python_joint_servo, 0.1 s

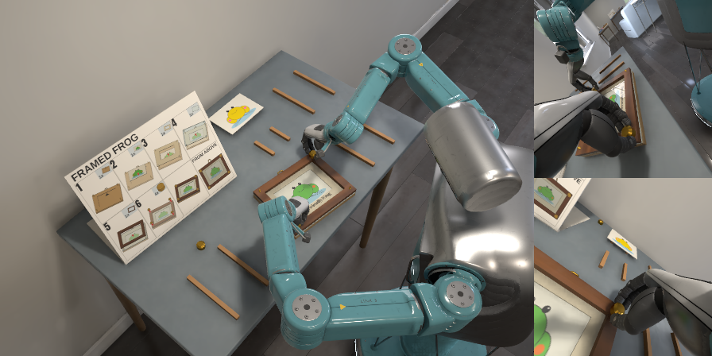R joints 118 45 -111 124 59 -91 118, 516 -228 49, 0 2 -100, 79 -61 -1, 17, tips 15 31 124, 24 63 125, 6 64 124. L joints 109 32 -100 98 117 -52 -42, 489 37 49, 0 1 -100, 13 99 1, 18, tips 15 -30 124, 23 -63 125, 6 -63 125. Torso joints 189. Base. Camera 320 742 1234, 20 -56 -80, -94 -33 -1
right.servo_j([2.059, 0.791, -1.934, 2.162, 1.030, -1.596, 2.063])
right.gripper.move(0.017)
right.move_thumb(0.015, 0.031, 0.124)
right.move_index(0.024, 0.063, 0.125)
right.move_middle(0.006, 0.064, 0.124)
left.servo_j([1.898, 0.555, -1.750, 1.706, 2.039, -0.910, -0.733])
left.gripper.move(0.018)
left.move_thumb(0.015, -0.030, 0.124)
left.move_index(0.023, -0.063, 0.125)
left.move_middle(0.006, -0.063, 0.125)
torso.move(0.189)
base.move(0.000, 0.000, 0.000)

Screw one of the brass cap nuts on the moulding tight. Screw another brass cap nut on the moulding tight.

right.servo_j([2.030, 0.658, -1.903, 2.020, 1.194, -1.783, 2.365])
right.gripper.move(0.002)
right.move_thumb(0.017, 0.044, 0.120)
right.move_index(0.022, 0.058, 0.123)
right.move_middle(0.006, 0.058, 0.123)
left.servo_j([1.824, 0.450, -1.653, 1.509, 2.163, -1.192, -1.156])
left.gripper.move(0.002)
left.move_thumb(0.015, -0.043, 0.120)
left.move_index(0.022, -0.059, 0.124)
left.move_middle(0.006, -0.056, 0.123)
